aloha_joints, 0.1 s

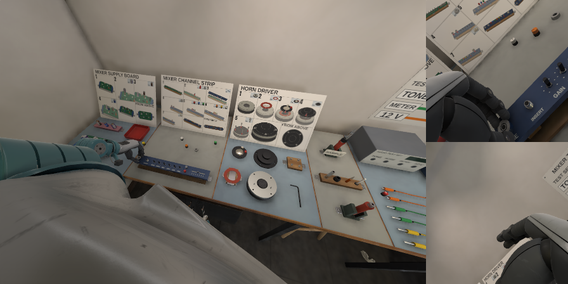R joints 9 44 20 106 121 -59 36, 438 -300 449, 0 100 10, 100 0 2, 96, tips 15 -12 123, 21 106 124, 4 106 125. L joints -52 38 41 104 63 -38 -10, 208 573 56, 0 0 -100, -97 -26 0, 15, tips 15 -31 124, 24 -60 126, 6 -60 126. Torso joints 429. Base. Head 35 50. Camera 96 44 642, 53 37 -77, 57 -82 0
[-0.905, 0.665, 0.711, 1.808, 1.096, -0.659, -0.177, 0.15, 0.015, -0.031, 0.124, 0.024, -0.060, 0.126, 0.006, -0.060, 0.126, 0.164, 0.765, 0.352, 1.845, 2.116, -1.026, 0.635, 1.00, 0.015, -0.012, 0.123, 0.021, 0.106, 0.124, 0.004, 0.106, 0.125, 0.429, 0.000, 0.000, 0.000, 0.611, 0.872]

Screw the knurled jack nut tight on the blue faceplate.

[-0.894, 0.711, 0.726, 1.707, 1.417, -0.711, -0.631, 0.13, 0.015, -0.029, 0.124, 0.024, -0.054, 0.126, 0.006, -0.060, 0.125, 0.164, 0.766, 0.352, 1.847, 2.116, -1.025, 0.638, 1.00, 0.015, -0.012, 0.123, 0.021, 0.106, 0.124, 0.004, 0.106, 0.125, 0.428, 0.000, 0.000, 0.000, 0.612, 0.872]
